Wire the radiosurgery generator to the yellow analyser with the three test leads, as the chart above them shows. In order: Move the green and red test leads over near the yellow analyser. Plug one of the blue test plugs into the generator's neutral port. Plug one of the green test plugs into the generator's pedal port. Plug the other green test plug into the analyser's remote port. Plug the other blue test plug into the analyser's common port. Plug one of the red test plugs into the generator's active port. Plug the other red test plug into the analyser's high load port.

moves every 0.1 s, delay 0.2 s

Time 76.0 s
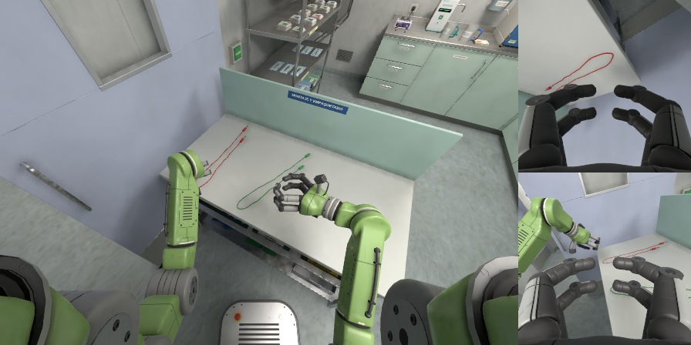C552 R513627334420517558561520577022t518481630i518519630m482519630r482481630e545644228 L435661370478582553408500462022t518519631i518481630m482481630r482519630e450639266 E500552

R452487500498498520500e512494496
R453499496494500517500e513493494
R454508493492501514500e515492495
R455515490490502511500e516491497
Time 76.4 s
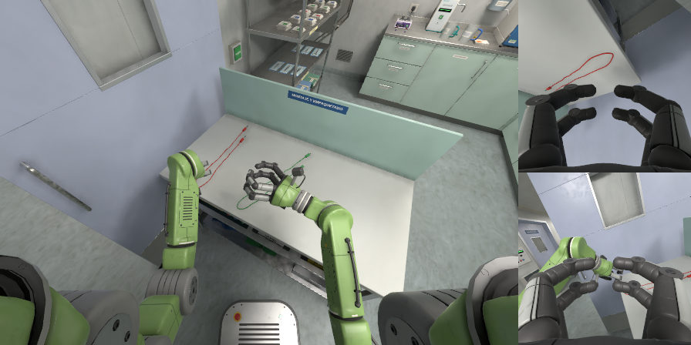C552 R491617336416490554548534581022t518481630i518519630m482519630r482481630e550642228 L435661370478582553408500462022t518519631i518481630m482481630r482519630e450639265 E500552

R458520487488504509500e517491499
R468518493486507510500e514492503
R486506513483512516500
R504494532479516525500
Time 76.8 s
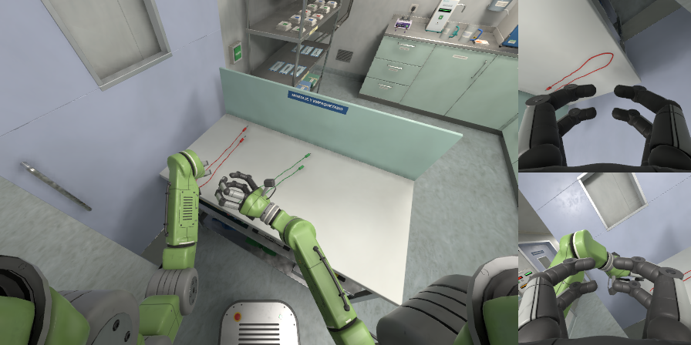C552 R473624333421486559545553572022t518481630i518519630m482519630r482481630e556639227 L435661370478582553408500462022t518519631i518481630m482481630r482519630e450639266 E500552

R514490540477519530500
R519493539477520531500
R521498534477520532500e489499518
R521504528478519532500e488498517
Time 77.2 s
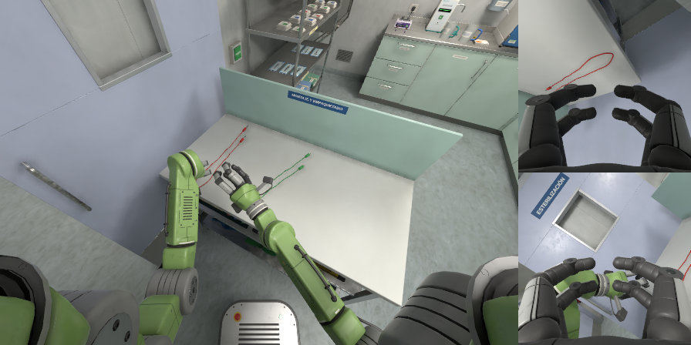C552 R475622348444482581531586541022t518481630i518519630m482519630r482481630e556638233 L435661370478582553408500462022t518519631i518481630m482481630r482519630e450639266 E500552

R519509523478519532500e487498517
R518515517478519531500e486498516
R516519511479519530500e486497515
R514522506480519529500e486496514
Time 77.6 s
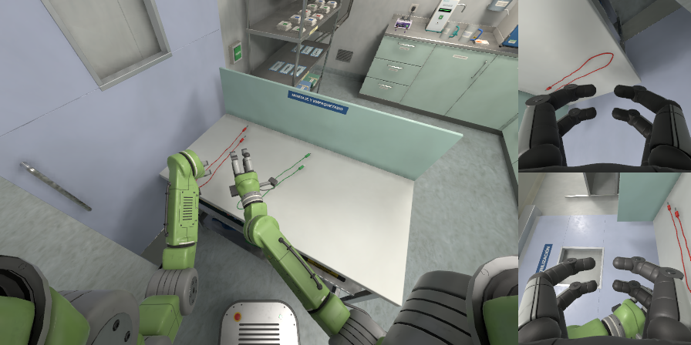C552 R484625360475492597493600506022t518481630i518519630m482519630r482481630e551638241 L435661370478582553408500462022t518519631i518481630m482481630r482519630e450639266 E500552

R512527501479519528500e485496514
R513535499475518528500
R512540498472515525500
R508538497472509521500
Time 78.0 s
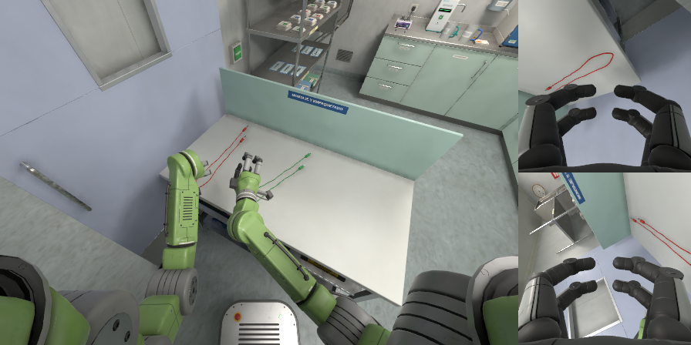C552 R491637362500518598451586485022t518481630i518519630m482519630r482481630e546637246 L435661370478582553408500462022t518519631i518481630m482481630r482519630e450639265 E500552

R502532493473505519500
R496527490475502518500
R491521487478501516500e496498508
R489515485480499515500e496499508
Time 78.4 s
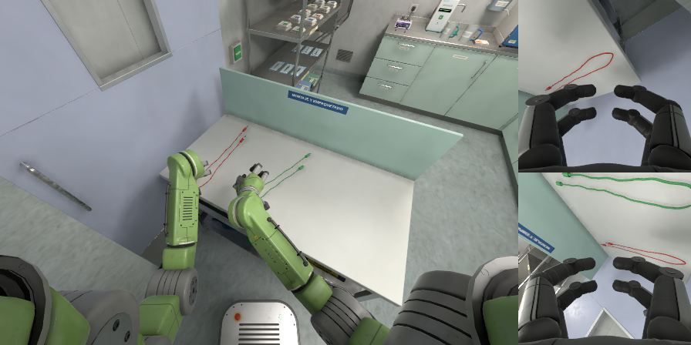C552 R493654360500555583424555464022t518481630i518519630m482519630r482481630e543634250 L435661370478582553408500462022t518519631i518481630m482481630r482519630e450639265 E500552

R488510485482498514500e497498507
R487506486484498513500e498497507
R487504487487498511500e498497505
R489501488489497509500e499498504
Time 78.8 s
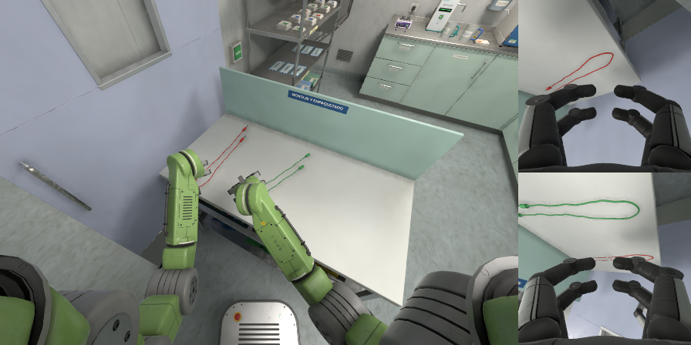C552 R487660354485575565416525452022t518481630i518519630m482519630r482481630e542633253 L435661370478582553408500462022t518519631i518481630m482481630r482519630e450639266 E500552

R491500489491497508500e499498503
R492499491493498507500e499499503
R494498493495498505500e499499502
R497498495497499503500e499499502
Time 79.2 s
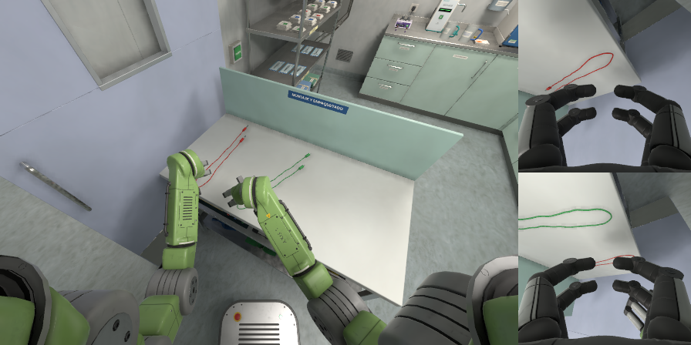C552 R482662349472581552416505447022t518481630i518519630m482519630r482481630e541632255 L435661370478582553408500462022t518519631i518481630m482481630r482519630e450639265 E500552

Re499500501
hold
hold
hold
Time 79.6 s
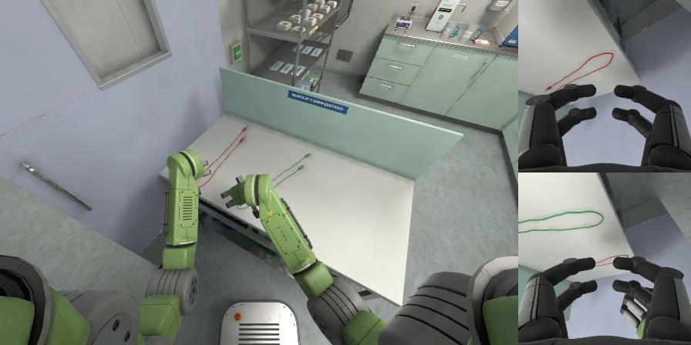C552 R481661347469582548416500446022t518481630i518519630m482519630r482481630e541632255 L435661370478582553408500462022t518519631i518481630m482481630r482519630e450639265 E500552

R498508503 L497507504
R495521506 L493517509
R493535510 L488526513
R491543513500499500500 L486532517
R491546514 L484536519500501500500
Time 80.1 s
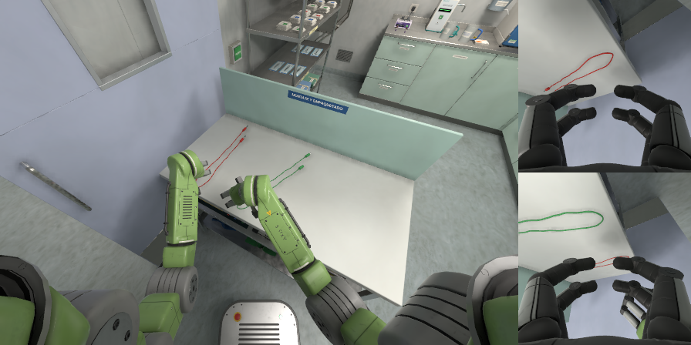C552 R479665349469582548416500446022t518481630i518519630m482519630r482481630e540633257 L433664373478582553408500462022t518519631i518481630m482481630r482519630e449639267 E500552

R492544513 L483536519
R494535509 L484534517
R496523505 L486531515
R499511502 L490524511
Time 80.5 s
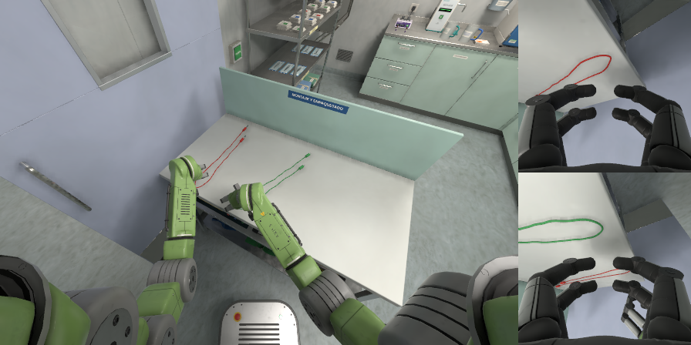C552 R476684355469582548417500445022t518481630i518519630m482519630r482481630e538637260 L427679380478582552407499462022t518519631i518481630m482481630r482519630e448641272 E500552

L494516507501500500500
R501500498 L497507503
hold
L501499499
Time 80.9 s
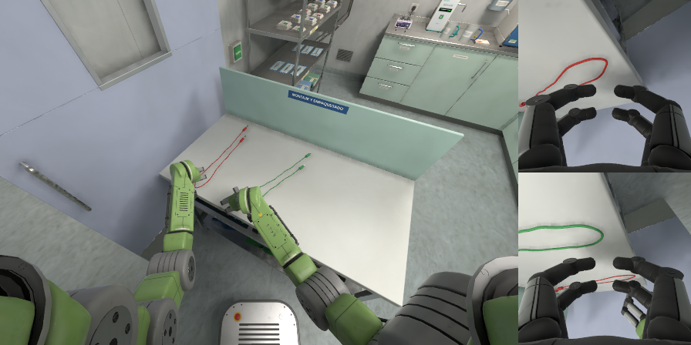C552 R475691357468582548417500445022t518481630i518519630m482519630r482481630e537638262 L422691386478582553407500462022t518519631i518481630m482481630r482519630e446641276 E500552

hold
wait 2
R501500499 L501500499
R501501499 L501501499
hold
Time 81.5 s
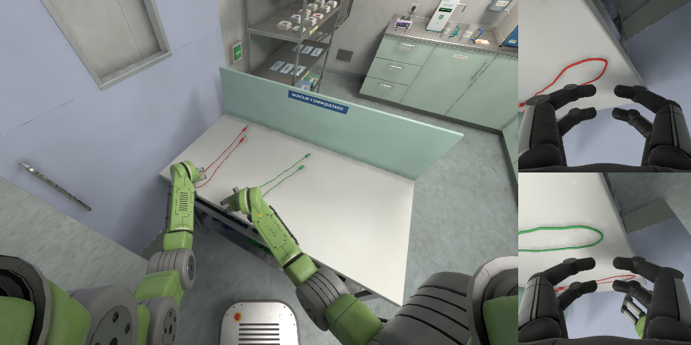C552 R474691357468582548417500445022t518481630i518519630m482519630r482481630e537638262 L421691387478582553407500462022t518519631i518481630m482481630r482519630e446641277 E500552

hold
hold
R501505500498497499500 L500504500500497500500
R500512500496494497500 L499510502500494500500
R500516501495492496500 L498516503500491500500
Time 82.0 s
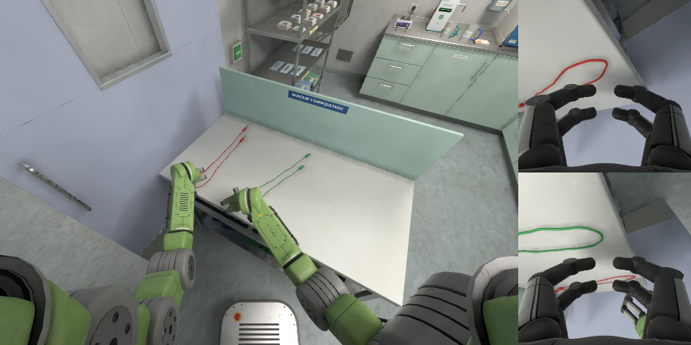C552 R475691357468582548417500445022t518481630i518519630m482519630r482481630e537638262 L421692387478582553407500462022t518519631i518481630m482481630r482519630e446641277 E500552

R499518501495491496500 L497519503500490500500
R499521500496492497500 L498519503501491500500
R499520499497494498500 L499518501501494500500
R500517499498496498500 L500515499
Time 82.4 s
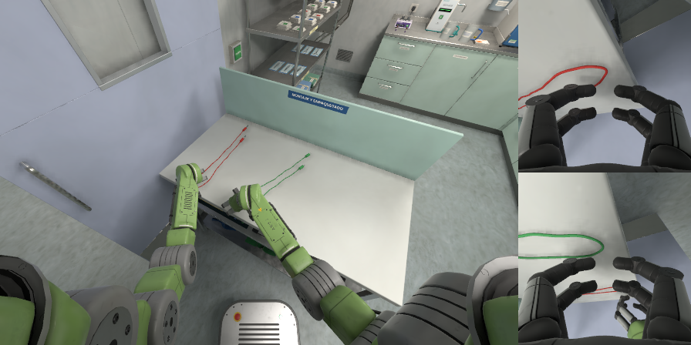C552 R474698357468587539423500436022t518481630i518519630m482519630r482481630e534637267 L420698388472582550412500452022t518519631i518481630m482481630r482519630e446641280 E500552

R501511499 L501511498500499500500
R501505498 L501505498
Ri500501501 Lt500500501
Rt500499501 L501505498
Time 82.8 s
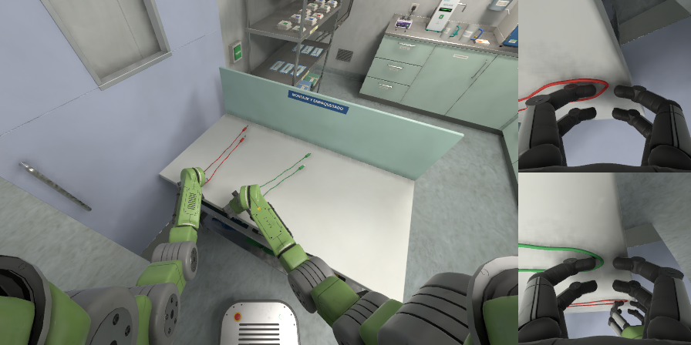C552 R474705357468588534427500431021t518482630i518519630m482519630r482481630e533643269 L419704389469582549415500447022t518519630i518481630m482481630r482519630e447641282 E500552

Re502510498 Li500499501
R502505499t500499502i500502502 L501506498
Lt500500502i500499502
hold
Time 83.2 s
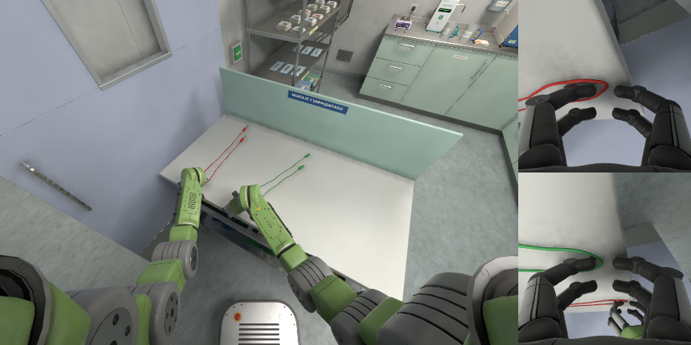C552 R473705358468588534427500431021t518481629i518518629m482519630r482481630e533644270 L419705389469582549415500447021t518519630i518481630m482481630r482519630e446641283 E500552

R501504499 L501504499
R501503500t500501502i500499502m500498501r500502501 L500503499t500498501i500501501m500502500r500498500
Rt500504501i500496501m500496500r500504500 Lt500496501i500504501m500505500r500495500
Rm500495500r500505500
R500503499t500503501i500496501m500495500r500505500 Lt500497500i500504500m500505500r500495500
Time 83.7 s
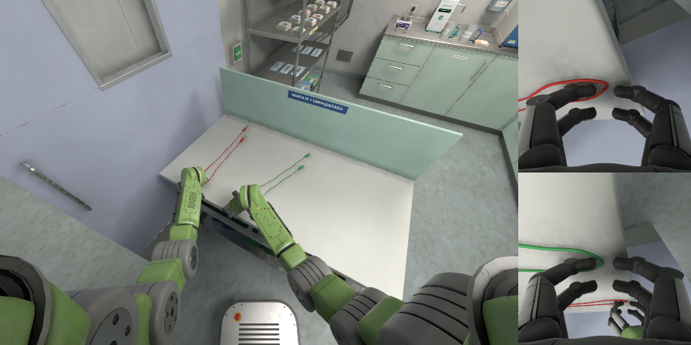C552 R473705358468589534427500431020t518483630i518518630m482518631r482482631e533644271 L419704390470582549415500447020t518518630i518482630m482482630r482518630e446640284 E500552

Rt500502501i500496501m500495500r500505500e501511497 Lt500497500i500504500m500505500r500495500
Rt500502501i500496501m500495500r500505500e501511497 Li500504500m500505500r500495500
Rt500502501i500496501m500495500r500505500 Lt500497501i500504501m500505500r500495500
R501503498t500503501i500496501m500495500r500505500 Lt500497501i500504501m500505500r500495500
